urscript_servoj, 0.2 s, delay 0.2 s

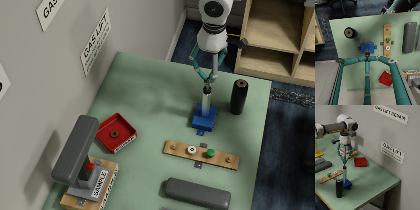R joints 125 24 -118 76 -60 84 125, 601 -65 223, 0 0 -100, -15 99 0, 7, tips 0 -11 199, 8 4 199, -9 4 199. Torso joints 294. Camera -22 435 1160, 53 -27 -80, -50 -87 -3
servoj([2.1874, 0.4220, -2.0541, 1.3252, -1.0480, 1.4720, 2.1796])
rq_move(245)
set_thumb([0.000, -0.011, 0.199])
set_index([0.008, 0.004, 0.199])
set_middle([-0.009, 0.004, 0.199])
set_torso([0.294])

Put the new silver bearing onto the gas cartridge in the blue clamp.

servoj([2.1505, 0.4254, -2.0740, 1.3502, -1.0714, 1.4217, 2.1920])
rq_move(241)
set_thumb([0.000, -0.011, 0.200])
set_index([0.010, 0.005, 0.200])
set_middle([-0.010, 0.006, 0.200])
